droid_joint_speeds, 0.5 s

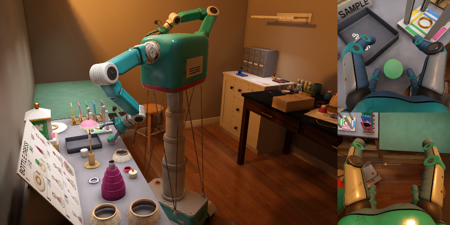R joints -2 124 37 143 -62 40 -34, 310 -188 464, 49 48 -73, 35 -87 -34, 126, tips 0 -73 123, 72 0 123, 0 72 123, -72 0 123. L joints -14 86 -88 129 -67 -79 -87, 121 454 64, 79 20 -58, 57 -59 57, 93, tips 0 53 123, 53 0 124, 0 -53 123, -53 0 124. Torso joints 543. Base. Camera -896 1397 664, 53 -78 -34, -83 -56 1

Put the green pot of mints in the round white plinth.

[0.00, 0.00, 0.00, 0.00, 0.00, 0.00, 0.00, 0.00, 0.000, 0.000, 0.000, 0.000, 0.000, 0.000, 0.000, 0.000, 0.000, 0.000, 0.000, 0.000, 0.02, -0.08, 0.02, -0.11, 0.02, 0.03, 0.02, 0.26, 0.000, 0.000, 0.000, 0.000, 0.000, 0.000, 0.000, 0.000, 0.000, 0.000, 0.000, 0.000, 0.000, 0.000, 0.000, 0.000]
